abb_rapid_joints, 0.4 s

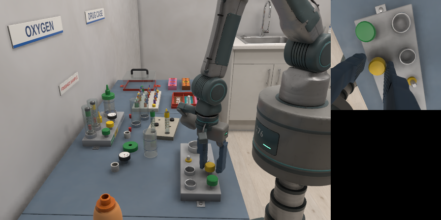R joints -15 38 127 0 15 153, 438 105 58, 0 0 -100, 66 -75 0, 41. Torso joints 238. Base. Camera 722 763 549, -22 -89 -40, -97 24 -2
MoveAbsJ [-14.5,38.1,126.8,-0.4,14.8,153.3], vmax, fine, tool0;
g_MoveTo 40.6;
Set_torso [238.5];
Set_base [0.0,0.0,0.0];

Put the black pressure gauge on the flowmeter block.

MoveAbsJ [-13.2,34.1,125.5,-0.4,20.3,143.4], vmax, fine, tool0;
Set_base [0.0,0.1,0.0];
